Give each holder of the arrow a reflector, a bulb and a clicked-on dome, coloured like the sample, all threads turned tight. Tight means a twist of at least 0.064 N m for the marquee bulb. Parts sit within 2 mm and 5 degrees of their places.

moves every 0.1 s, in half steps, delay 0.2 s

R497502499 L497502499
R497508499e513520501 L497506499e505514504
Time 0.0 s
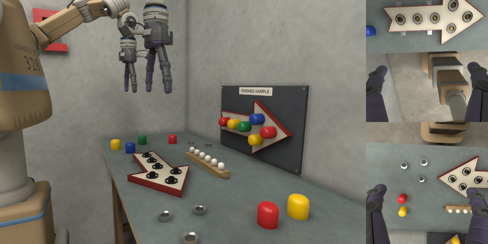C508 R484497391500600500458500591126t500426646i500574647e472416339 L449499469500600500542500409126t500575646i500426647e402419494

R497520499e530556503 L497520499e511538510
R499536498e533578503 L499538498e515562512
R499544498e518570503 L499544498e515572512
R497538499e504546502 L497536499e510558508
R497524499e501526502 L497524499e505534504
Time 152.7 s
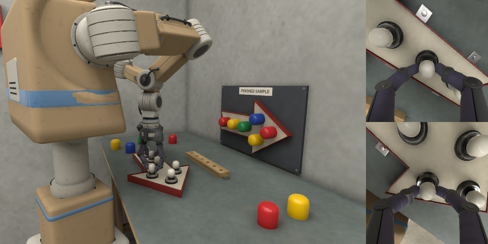C508 R472569446500600500590500456022t500481646i500520647e507463428 L466569487500600500413500549022t500520646i500481647e428475516

R499500498500612500500 L497500499500618500500e511470491
R497502499500610500500 L499500498500616500500
R497500499500612500500t500511496 L499502498500618500500
R499500498500612500500 L499500498499618498500
R499500498500612500500 L497500499499618498500e506468487
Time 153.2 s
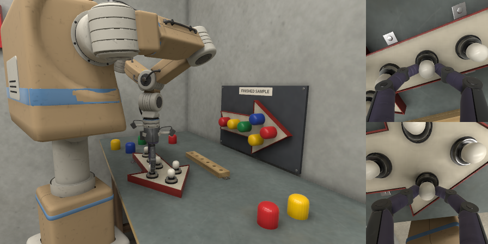C508 R472569446500600500503500400020t500482646i500518646e511469426 L466569487500600500508500600021t500519646i500482646e431467513

R497500499500612500500 L499502498500616500500e505482492
R497500499500612500500 L499500498502618499500
R497500499500612500500 L497500499500618500500e500498500
R496500498500612500500 L497500499500618500500e500500500
R497500499500612500500e500498500 L499502498500618500500e500502500
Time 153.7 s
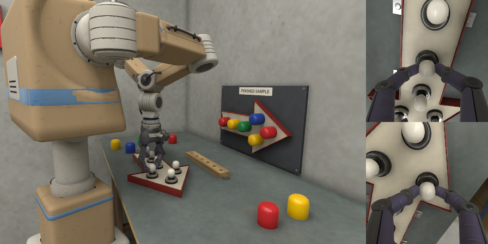C508 R472569446500600500417500444020t500481646i500518646e513475425 L466569487500600500591500541021t500519646i500482646e432463510

R497500499501610502500e500492500 L499500498502616499500e501502497
R497500499501610502500 L497500499502616499500e500502500
R497500499498612501500e500496500 L497502499500618500500e500498500
R497500499498610501500 L497500499500616500500e500498500
R497500499500612500500e503504498 L499500498500616500500e499504503
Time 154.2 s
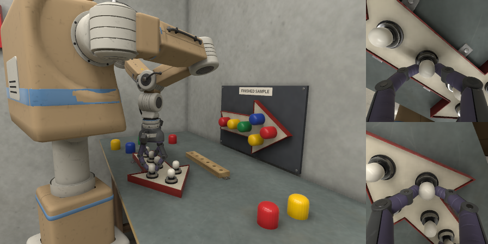C508 R472569446500600501405500532020t500481646i500518646e513476424 L466569487500600500586500449021t500519646i500482646e432463510

R497500499500614500500e502498499 L499502498500618500500
R497500499500612500500e500494500 L497500499500618500500e498498501
R497502499501602502500 L497500499500608500500
R497500499501566502500 L499502498500570500500
R497500499500528500500
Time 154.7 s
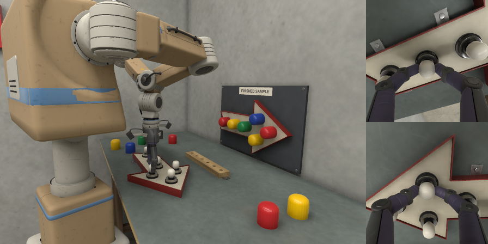C508 R472570446500600500485500599020t500481646i500518646e513476424 L465569487500600500488500401020t500518646i500482646e432462510

hold
hold
R497500499500500500500t500509497i500488496
R497500499500502500500t500503499i500496499
R497500499502504499500t500499500i500501500 L497500499500502500500
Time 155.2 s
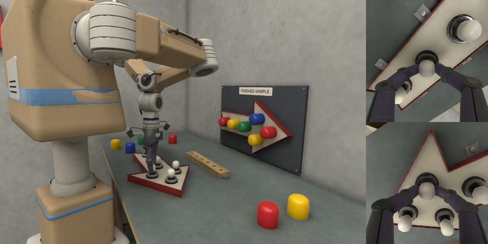C508 R472570446500600500506500600020t500481646i500518646e513477424 L466569487500600500468500405020t500518646i500482646e432462509

R497500499503498501500t500497500i500503500
R499500498500458500500t500496500i500504500
R499502498500416500500e496482505
R499502498500394500500i500503500
R499502498500392500500t500499500
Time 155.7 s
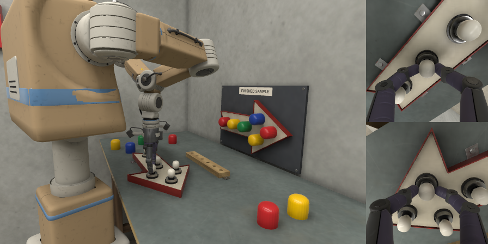C508 R472569446500600500489500599027t500477646i500521647e513475425 L466569487500600500467500405020t500518646i500482646e432462509

R499500498500390500500t500499500
R499500498502392499500e491478508
R499500498502390499500
R499502498500388500500
R499502498499390498500
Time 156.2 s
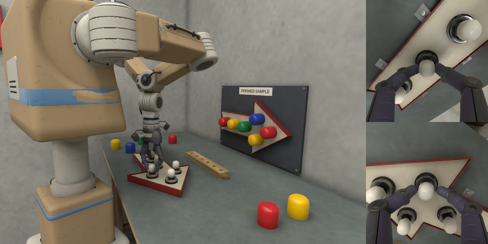C508 R472569446500600500412500547031t500476646i500524647e511470426 L465569487500600500467500405020t500518646i500482646e432462509

R499502498502400499500
R499500498500436500500e493482504
R499500498500474500500
hold
hold
